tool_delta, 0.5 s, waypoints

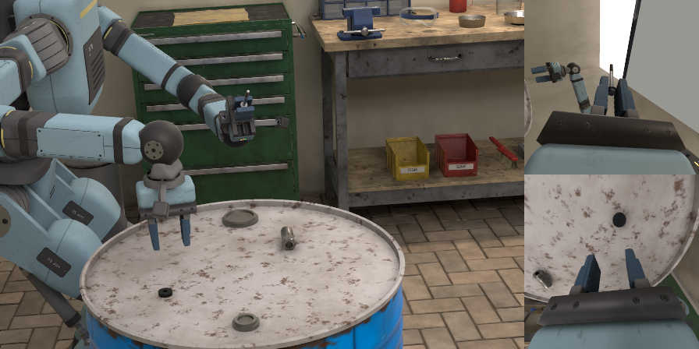R -193 593 1308, 0 100 0, -97 0 -22, 42. L -67 486 1753, 17 -59 -79, -12 -81 58, 14. Camera 1559, -2 35 94, 100 6 0

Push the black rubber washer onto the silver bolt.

R533521532500500501505 L500500501493500500487
